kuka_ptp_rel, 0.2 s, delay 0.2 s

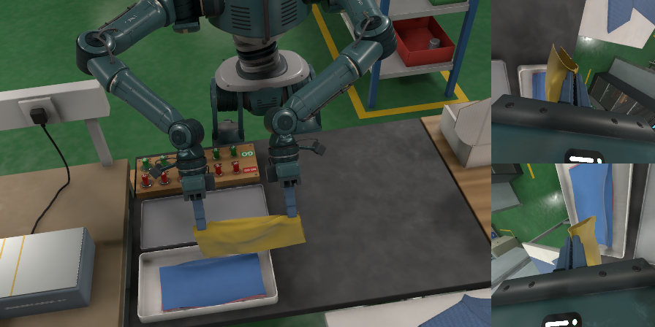R joints 96 41 -114 89 -115 50 -28, 621 -232 191, 55 0 -83, -83 1 -55, 2. L joints 92 2 -109 68 -116 62 -13, 623 -25 193, 57 0 -82, 82 -1 57, 3. Torso joints 490. Base. Camera 1334 -154 1097, -70 4 -72, 13 99 -7

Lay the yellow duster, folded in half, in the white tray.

R: PTP_REL {A1 -0.04, A2 -0.16, A3 0.01, A4 -0.18, A5 0.07, A6 0.02, A7 -0.04}
R: GRIP(0.0)
L: PTP_REL {A1 -0.06, A2 0.05, A3 0.01, A4 -0.10, A5 0.04, A6 -0.10, A7 -0.12}
L: GRIP(0.0)
SET_base({forward 4.4, left -28.2, turn_left 0.00})
